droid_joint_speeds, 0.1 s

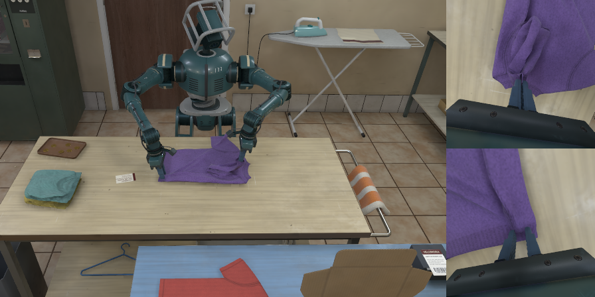R joints 97 27 -112 56 115 -72 -60, 609 -196 878, 2 18 -98, 100 -10 0, 20. L joints 99 28 -98 66 107 -84 -54, 581 156 950, 0 -17 -99, -100 0 0, 2. Torso joints 339. Base. Camera 2000 -14 2050, -80 5 -59, 4 100 3

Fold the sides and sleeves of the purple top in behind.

[0.06, 0.02, 0.02, 0.04, 0.00, -0.06, 0.03, 0.82, 0.08, 0.02, 0.05, 0.13, -0.01, 0.02, 0.12, 0.97, 0.001, 0.000, 0.000, 0.00]
